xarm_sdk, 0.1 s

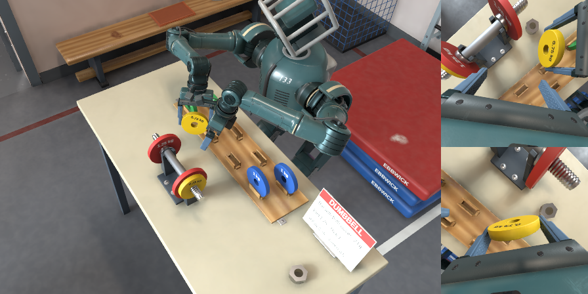R 453 -16 127, 24 22 -94, 81 -59 7, 94. L 464 109 187, 24 -26 -94, -80 -59 -4, 110. Base. Camera 937 891 1199, -35 -54 -76, -84 54 0
right.set_servo_cartesian([452.9, -15.6, 127.0, 175.8, -18.9, 55.4])
right.set_gripper_position(728)
left.set_servo_cartesian([463.7, 108.5, 187.2, -177.7, -20.5, -54.4])
left.set_gripper_position(847)
base.move(0.0, 0.0, 0.0)

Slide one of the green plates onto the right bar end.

right.set_servo_cartesian([492.9, -54.2, 123.2, 171.6, -17.5, 68.7])
right.set_gripper_position(652)
left.set_servo_cartesian([429.7, 67.2, 176.8, -181.6, -20.3, -43.5])
base.move(-0.2, 0.2, 0.0)
